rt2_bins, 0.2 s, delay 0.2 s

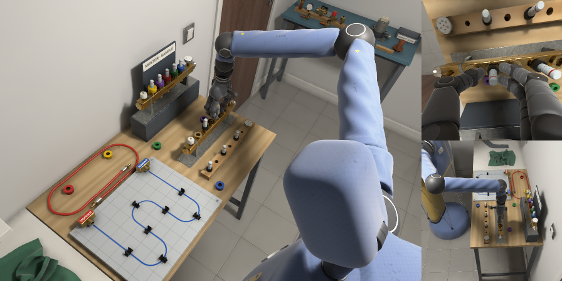R 784 -494 131, 0 0 -100, -7 100 0, 28, tips 0 -26 176, 15 24 178, -15 24 178. Camera 85 301 1118, 45 -49 -75, -67 -74 9

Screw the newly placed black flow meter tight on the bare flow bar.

0 128 128 128 128 128 124 227 128 129 128 128 127 128 128 127 128
